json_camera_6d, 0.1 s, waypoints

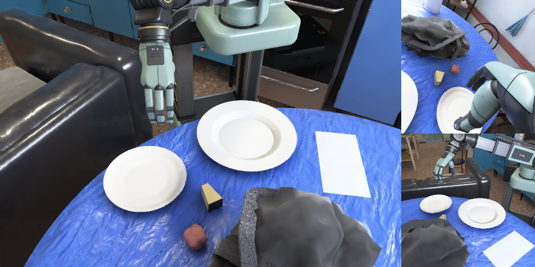R -74 -61 741, 1 70 72, 7 72 -70, 69, tips 15 5 124, 21 89 126, 4 89 125, -12 89 122. Camera 677, 0 -70 -71
{"arm": {"position": [-0.074, -0.061, 0.741], "rotation": [0.998, -0.053, 0.043, 0.068, 0.715, -0.696], "gripper": 0.069, "thumb": [0.015, 0.005, 0.124], "index": [0.021, 0.089, 0.126], "middle": [0.004, 0.089, 0.125], "ring": [-0.012, 0.089, 0.122]}}

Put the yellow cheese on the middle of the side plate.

{"arm": {"position": [-0.054, -0.035, 0.733], "rotation": [0.998, 0.045, -0.051, -0.068, 0.708, -0.703], "gripper": 0.059, "thumb": [0.015, 0.011, 0.124], "index": [0.021, 0.085, 0.126], "middle": [0.004, 0.084, 0.125], "ring": [-0.012, 0.084, 0.122]}}
